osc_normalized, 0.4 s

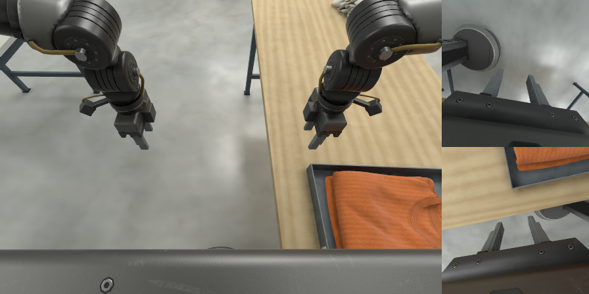R 449 -241 202, 0 0 -100, -100 2 0, 51. L 448 198 201, 0 0 -100, 100 -1 0, 49. Base. Head 0 58. Camera 118 0 675, 53 0 -85, 0 -100 0

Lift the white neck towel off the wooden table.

[0.000, 0.000, 0.000, 0.000, 0.000, 0.000, 0.07, 0.000, 0.000, 0.000, 0.000, 0.000, 0.000, 0.11, 0.445, 0.000, -0.002, 0.000, 0.000]
